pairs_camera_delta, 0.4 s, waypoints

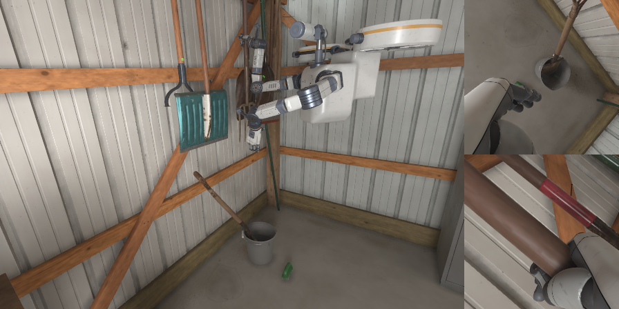R 35 -793 1590, -92 -20 33, 38 -51 77, 0, tips 36 75 89, 19 35 105, 6 33 72, -9 29 68, -19 28 84. L 141 -88 1257, 50 6 86, 45 -87 -20, 96, tips 15 12 123, 21 -106 124, 4 -106 125, -13 -107 122, -28 -104 102. Camera 1533, -5 -95 -31

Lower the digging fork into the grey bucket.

R: position x=-4 y=+96 z=+23 rotation rx=-2.2 ry=-12.5 rz=-5.1 thumb thumb_x=-1 thumb_y=+15 thumb_z=-24 index index_x=-2 index_y=-7 index_z=-5 middle middle_x=+0 middle_y=+1 middle_z=-3 ring ring_x=+0 ring_y=+1 ring_z=-3 little little_x=+2 little_y=+0 little_z=-1 | L: position x=+1 y=+0 z=-1
